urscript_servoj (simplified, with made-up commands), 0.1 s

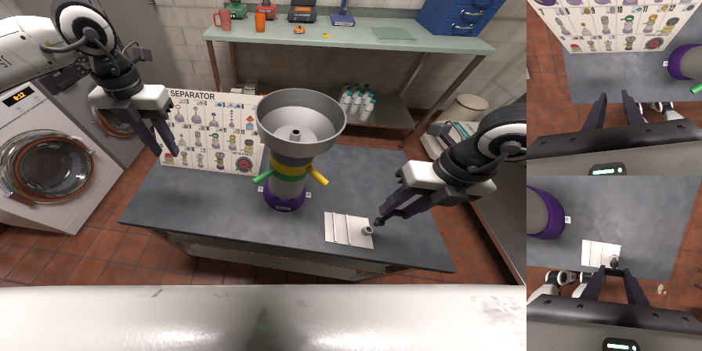R joints 94 82 -99 130 -93 85 -123, 327 -338 171, 0 0 -100, -17 -99 0, 43. L joints 93 51 -85 101 -87 97 -132, 467 256 249, 1 0 -100, -3 -100 0, 35. Torso joints 350. Base. Camera 143 0 589, 58 0 -81, 0 -100 0
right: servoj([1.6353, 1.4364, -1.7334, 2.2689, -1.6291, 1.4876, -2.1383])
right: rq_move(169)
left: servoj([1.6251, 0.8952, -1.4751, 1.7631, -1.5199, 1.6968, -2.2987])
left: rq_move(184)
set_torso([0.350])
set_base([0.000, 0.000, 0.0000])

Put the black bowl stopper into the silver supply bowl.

right: servoj([1.7243, 1.4112, -1.6248, 2.2568, -1.4882, 1.6330, -2.1258])
right: rq_move(189)
set_base([0.000, 0.000, 0.0003])
